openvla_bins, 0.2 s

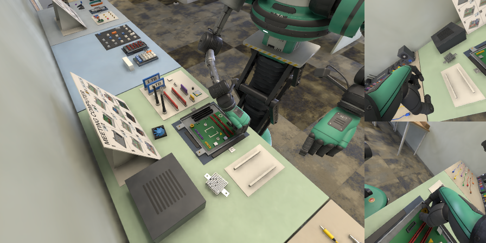R 243 33 820, 6 61 79, 82 42 -39, 3, tips 15 33 125, 17 58 124, 6 45 70, -10 42 62, -21 41 55. L 361 73 540, 4 61 79, 74 -55 39, 24, tips 17 -20 107, 16 -74 108, 6 -44 74, -10 -40 66, -21 -39 59. Base. Camera 703, -5 -61 -79

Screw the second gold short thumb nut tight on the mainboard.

128 128 128 128 128 128 0 126 125 129 127 131 129 128 128 128 128 128 128 128 128 128 128 128 128 128 128 128 65 128 128 128 128 128 128 128 128 128 128 128 128 128 128 128 128 128 128
